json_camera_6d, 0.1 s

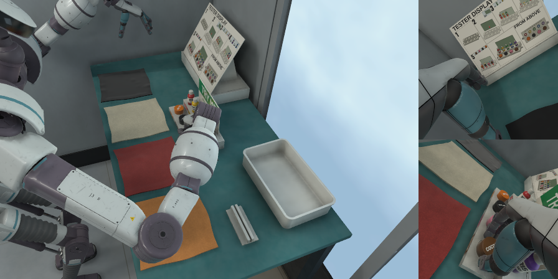R -64 3 1305, 3 70 72, -36 -66 66, 37, tips 21 28 154, 30 85 155, 5 86 154. L -365 -527 1545, -4 71 70, -93 24 -29, 119, tips 21 13 152, 30 -130 154, 6 -130 154. Base. Camera 968, 4 -71 -70
{"right": {"position": [-0.064, 0.003, 1.305], "rotation": [-0.933, 0.277, -0.231, -0.360, -0.660, 0.659], "gripper": 0.037, "thumb": [0.021, 0.028, 0.154], "index": [0.030, 0.085, 0.155], "middle": [0.005, 0.086, 0.154]}, "left": {"position": [-0.365, -0.527, 1.545], "rotation": [0.375, 0.664, -0.647, -0.926, 0.239, -0.291], "gripper": 0.119, "thumb": [0.021, 0.013, 0.152], "index": [0.030, -0.130, 0.154], "middle": [0.006, -0.130, 0.154]}, "base": [0.000, 0.000, 0.000]}

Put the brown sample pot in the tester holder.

{"right": {"position": [-0.064, 0.007, 1.308], "rotation": [-0.933, 0.277, -0.231, -0.360, -0.661, 0.659], "gripper": 0.022, "thumb": [0.022, 0.038, 0.152], "index": [0.030, 0.079, 0.153], "middle": [0.006, 0.081, 0.153]}, "left": {"position": [-0.365, -0.527, 1.545], "rotation": [0.375, 0.664, -0.647, -0.926, 0.239, -0.291], "gripper": 0.119, "thumb": [0.021, 0.013, 0.152], "index": [0.030, -0.130, 0.154], "middle": [0.006, -0.130, 0.154]}, "base": [0.000, 0.000, 0.000]}
